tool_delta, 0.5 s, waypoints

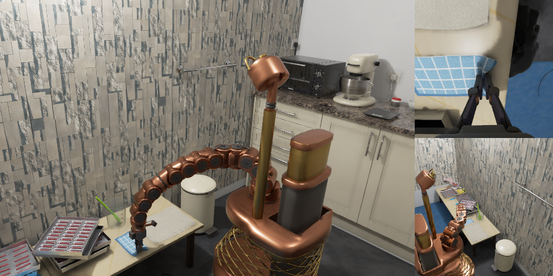R -301 1180 1382, -2 100 1, 69 2 -72, 4. Camera 1196, 2 37 93, 100 -5 0

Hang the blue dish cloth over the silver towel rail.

R556482317512501500496
